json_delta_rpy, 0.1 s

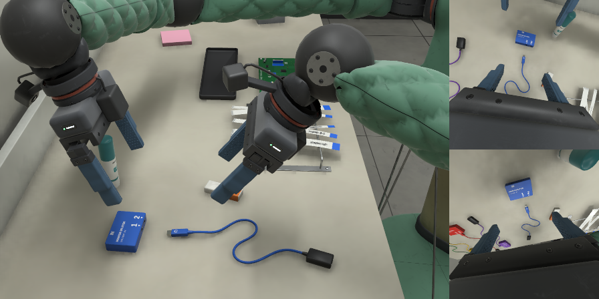R 908 -178 133, -23 26 -94, -75 -66 1, 110. L 812 -77 131, 39 -45 -81, -75 -66 0, 80. Camera 1176 315 560, -55 -59 -59, -73 68 0

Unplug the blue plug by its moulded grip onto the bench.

{"right": {"position": {"x": -0.2, "y": -0.1, "z": 0.0}}, "left": {"position": {"x": -0.2, "y": -0.1, "z": 0.0}}}
